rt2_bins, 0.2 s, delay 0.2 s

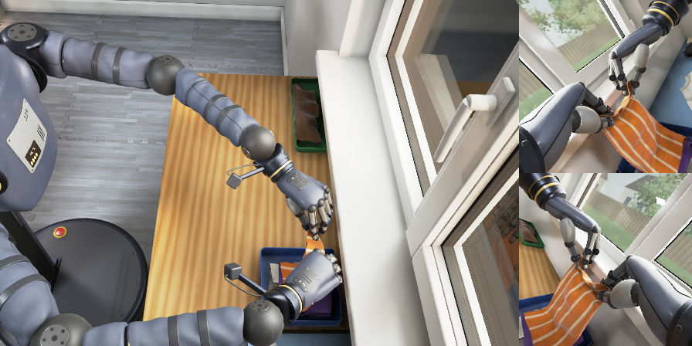R 742 -261 978, 34 41 -85, 62 57 53, 0, tips 15 38 126, 21 51 126, 4 52 126, -12 47 121, -27 49 110. L 741 -178 976, 36 -40 -84, -63 56 -53, 0, tips 15 -39 126, 22 -53 126, 4 -49 126, -13 -47 122, -27 -49 109. Base. Camera 577 -668 1846, 4 59 -80, 100 0 5

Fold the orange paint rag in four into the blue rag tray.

0 131 128 116 130 126 128 255 128 128 128 128 128 128 128 128 128 128 128 128 128 128 128 131 128 115 126 127 128 255 128 128 128 128 128 128 128 128 128 128 128 128 128 128 128 128 128 128
